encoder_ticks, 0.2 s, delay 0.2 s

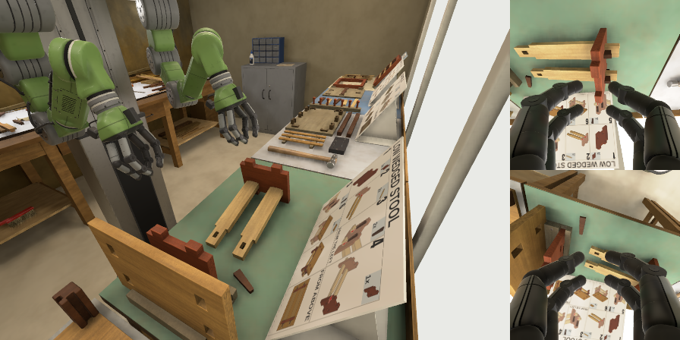R joints 2 -45 48 127 130 139 18, 358 -193 213, 38 4 -92, -31 95 -8, 26, tips 18 -21 147, 18 21 147, -18 20 146, -18 -21 147. L joints -25 -20 60 88 122 134 55, 488 49 221, 40 -2 -92, 11 99 2, 32, tips 18 24 146, 18 -24 147, -18 -24 147, -18 24 147. Torso joints 771. Base. Camera 817 -478 485, -42 74 -52, 88 47 -4
2070,1537,2600,3495,3529,3629,2249,26,18,-21,147,18,21,147,-18,20,146,-18,-21,147,1763,1816,2731,3049,3431,3569,2674,32,18,24,146,18,-24,147,-18,-24,147,-18,24,147,771,0,0,2048

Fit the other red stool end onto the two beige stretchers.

2101,1604,2596,3430,3533,3620,2260,26,18,-20,147,18,21,147,-18,20,146,-18,-21,147,1730,1855,2683,3012,3397,3524,2731,32,18,24,146,18,-23,147,-18,-23,147,-18,23,147,771,0,0,2048
